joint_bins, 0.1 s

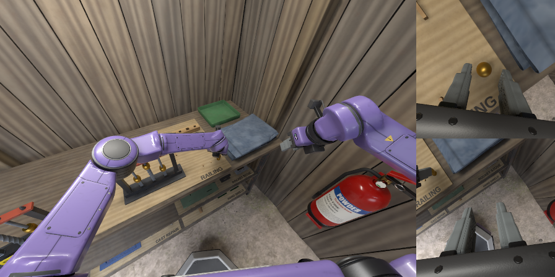R joints 158 89 47 134 56 108 11, 422 -319 315, 43 0 -90, 0 -100 0, 32. L joints 96 -3 63 68 66 60 43, 593 -105 91, 42 -16 -89, -35 -94 0, 40. Torso joints 816. Base. Head -5 46. Camera 130 -7 683, 69 -6 -72, -9 -100 0

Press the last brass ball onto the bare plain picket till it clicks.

128 128 128 128 128 128 128 86 126 127 127 125 127 126 128 108 128 128 128 128 128 128
